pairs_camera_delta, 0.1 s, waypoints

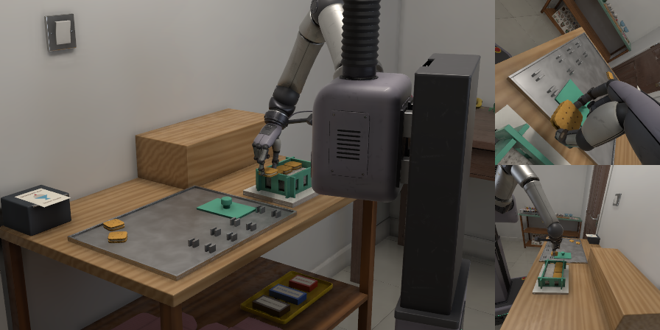R 53 11 1727, 1 96 29, -61 24 -76, 24, tips 13 14 104, 13 64 105, 6 38 52, -9 36 47. Base. Camera 1421, -1 -95 -30

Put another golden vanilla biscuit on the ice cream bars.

position x=+55 y=-22 z=+53 rotation rx=+0.4 ry=-2.7 rz=-0.6 grip=-15 thumb thumb_x=+1 thumb_y=+12 thumb_z=-2 index index_x=+1 index_y=-11 index_z=-2 middle middle_x=+0 middle_y=+0 middle_z=+1 ring ring_x=+1 ring_y=-1 ring_z=+1 | base forward=+0 left=+1 turn_left=+0.0
